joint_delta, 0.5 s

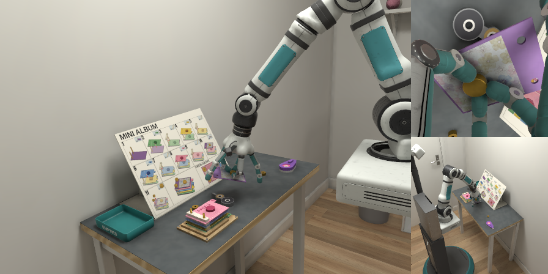R joints -17 15 126 -1 24 61, 518 144 893, 24 7 -97, 72 -69 13, 20, tips 0 -19 133, 90 -29 145, 9 11 132, -12 16 133, -90 -29 145. Torso joints 630. Base. Camera -28 1002 1339, 58 -76 -29, -81 -58 -7

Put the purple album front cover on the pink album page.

R373607322512697186485t500503498i500500500m499498498r502494496l500500500
